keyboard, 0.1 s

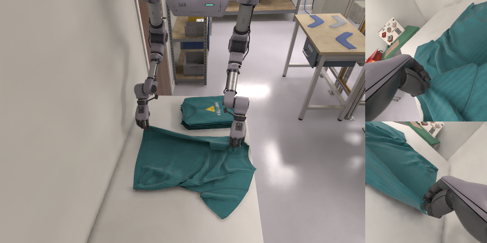R -272 979 1049, 0 100 0, -2 0 -100, 0, tips 13 48 120, 21 56 125, 5 59 125, -11 52 122, -29 52 109. L 212 976 877, 0 100 0, 28 0 96, 0, tips 13 -45 122, 21 -58 125, 5 -58 126, -11 -52 121, -29 -53 109. Base. Camera 1868, -4 67 74, 100 6 0

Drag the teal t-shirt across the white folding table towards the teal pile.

R> f5 L> f6
